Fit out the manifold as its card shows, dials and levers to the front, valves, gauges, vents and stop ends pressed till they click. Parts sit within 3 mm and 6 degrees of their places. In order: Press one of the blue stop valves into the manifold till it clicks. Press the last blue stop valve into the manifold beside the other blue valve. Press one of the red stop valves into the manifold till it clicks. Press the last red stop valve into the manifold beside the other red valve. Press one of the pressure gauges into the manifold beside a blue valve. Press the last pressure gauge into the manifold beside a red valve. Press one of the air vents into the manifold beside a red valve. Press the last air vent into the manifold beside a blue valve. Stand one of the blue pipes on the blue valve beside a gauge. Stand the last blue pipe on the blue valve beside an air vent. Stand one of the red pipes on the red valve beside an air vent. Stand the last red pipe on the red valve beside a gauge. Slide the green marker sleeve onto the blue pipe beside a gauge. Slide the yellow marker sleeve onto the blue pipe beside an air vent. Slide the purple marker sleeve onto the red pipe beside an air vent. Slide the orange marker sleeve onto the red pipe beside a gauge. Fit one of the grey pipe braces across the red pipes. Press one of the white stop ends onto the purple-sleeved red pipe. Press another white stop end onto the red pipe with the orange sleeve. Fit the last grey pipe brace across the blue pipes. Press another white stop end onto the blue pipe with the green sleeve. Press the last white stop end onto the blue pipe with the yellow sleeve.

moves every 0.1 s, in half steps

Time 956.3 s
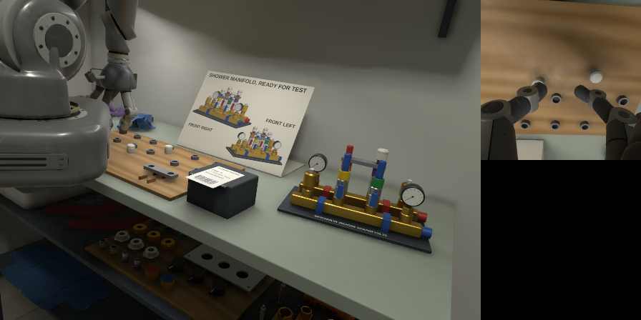C518 R413560501498600500416498555040t500467676i530625657m500531678r470624657e444426433

R415520547
R435520536504500501500
R456518523
R478510511
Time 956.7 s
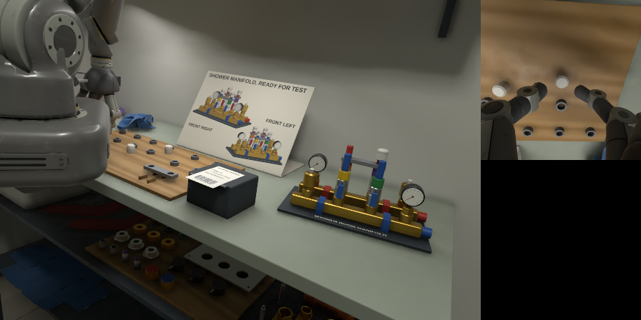C518 R397565510498600501416498555041t500467676i530625657m500531678r470624657e438433443

R495504503
hold
hold
R500516500500498500500
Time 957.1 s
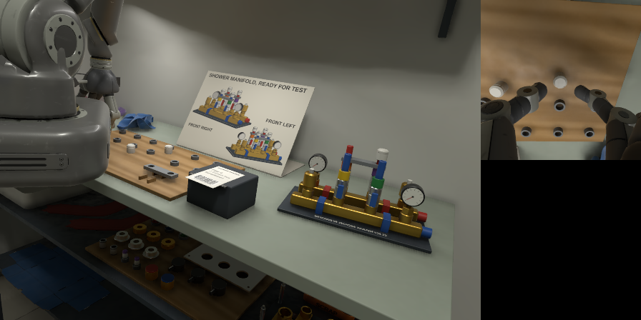C518 R397566510498600502416497554041t500467676i530625657m500531678r470624657e437433443

R500532500
R500538500
R500534500t500504500m500496500
R500524498500500498500t500505500m500495500
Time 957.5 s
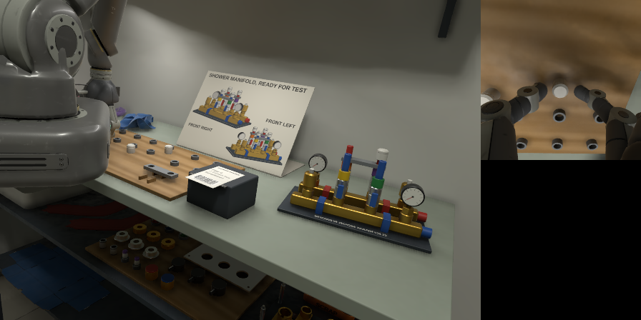C518 R397574510498600501416498554038t500468676i530625657m500529678r470624657e437437447

R500514500t500509500m500491500
R500506500t500512500m500488500
Rt500502500i500499500m500496499
Rt500507498i500495504m500488496r500496504
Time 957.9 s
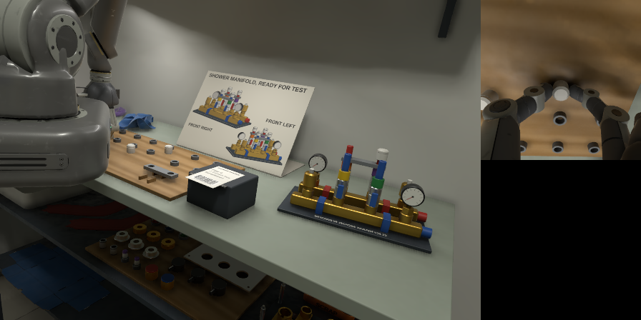C518 R397575510499600501416498554022t500476676i530624658m500521678r470624657e436438448

Rt500512495i500493506m500481492r500493506
Rt500516494i500492506m500477491r500493506
Ri500492506r500492506
Rt500515495i500492506m500478491r500492506
